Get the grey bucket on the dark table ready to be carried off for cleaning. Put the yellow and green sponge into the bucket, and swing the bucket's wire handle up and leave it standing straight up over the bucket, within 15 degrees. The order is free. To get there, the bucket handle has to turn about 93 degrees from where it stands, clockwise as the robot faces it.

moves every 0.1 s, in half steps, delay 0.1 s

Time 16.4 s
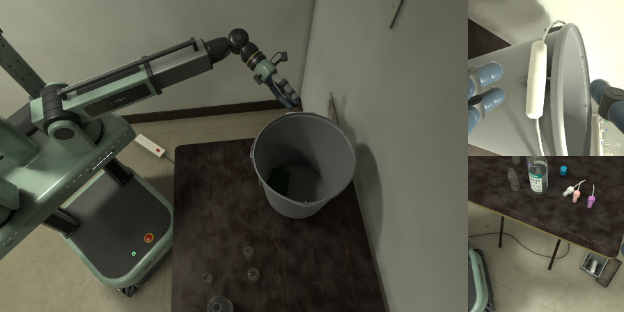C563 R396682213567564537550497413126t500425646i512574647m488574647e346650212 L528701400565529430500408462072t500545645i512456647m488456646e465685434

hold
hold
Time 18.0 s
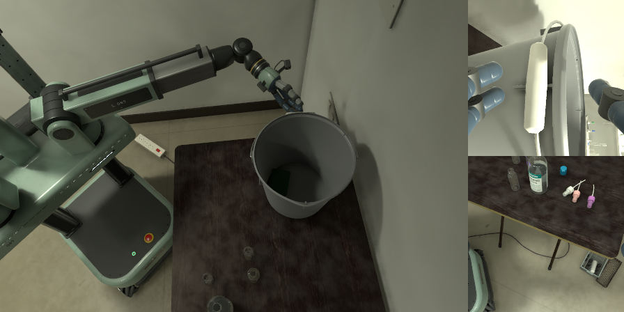C563 R396682213567564537550497413126t500425646i512574647m488574647e346650212 L533702394564525427498406466072t500545645i512456647m488456646e471687430

L513458479507502499500
L505448487514500497500
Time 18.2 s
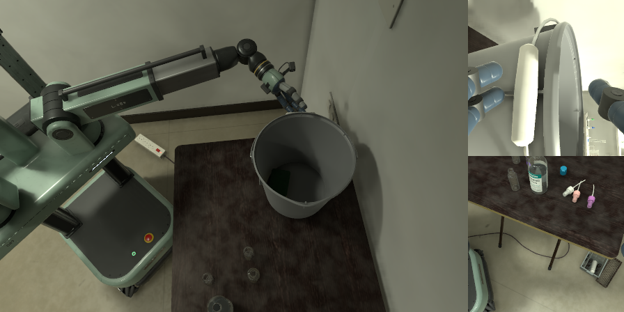C563 R396682213567564537550497413126t500425646i512574647m488574647e346650212 L534701392563525426498406466072t500545645i512456647m488456646e472686429

L500438489521500499500
L498428483526500498500
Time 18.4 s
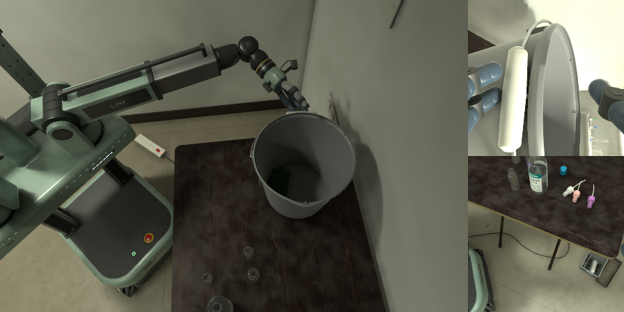C563 R396682213567564537550497413126t500425646i512574647m488574647e346650212 L535696391563528427497408461073t500545645i512456647m488455646e472679427

L498418474530500499500
L496412467533500496500
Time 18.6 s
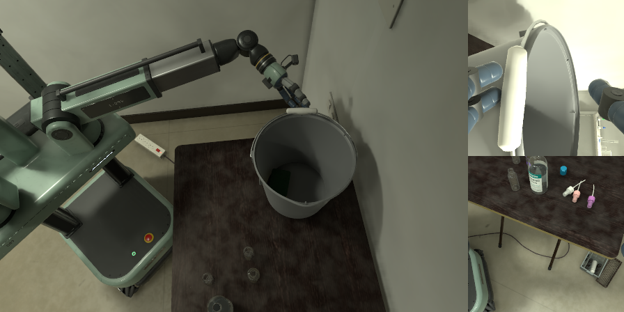C563 R396682213567564537550497413126t500425646i512574647m488574647e346650212 L535690389563533430497411455073t500545645i512456647m488455646e472671425

L497412459534500498500m500502501
L495414449535500496500
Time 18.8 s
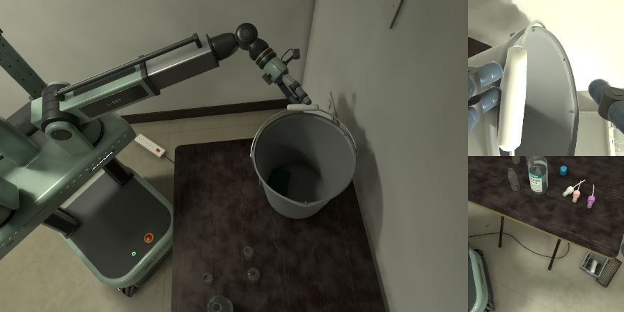C563 R396682213567564537550497413126t500425646i512574647m488574647e346650212 L534683387563540433496416447073t500545645i512456647m488455646e472662420

L496420440534500498500
L494424433535500496500m500503500
